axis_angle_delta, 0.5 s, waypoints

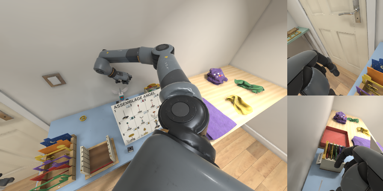R 560 -467 261, 24 -23 -94, -70 -71 -1, 30, tips 17 14 108, 27 79 109, 6 43 74, -13 40 66. L 547 209 231, 11 -26 -96, -85 -52 4, 26, tips 17 -17 123, 26 -75 125, 6 -43 75, -13 -40 66. Base. Head -55 45. Camera 98 -66 702, 41 -58 -70, -82 -57 0

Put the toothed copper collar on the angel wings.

right position: -13.4 -14.7 1.4; rotation: 0.16 0.13 0.98 7.3; gripper: 3.1; thumb: 0.0 0.0 0.1; index: 0.0 0.1 0.0; middle: 0.0 0.0 0.0; ring: 0.0 0.0 0.0
left position: -0.1 0.0 0.0; rotation: 0.80 -0.54 0.26 0.1; gripper: 2.6; thumb: 0.0 0.0 0.0; index: 0.0 0.0 0.0; middle: 0.0 -0.1 -0.1; ring: 0.0 0.0 0.0
base: 0.0 0.0 0.0
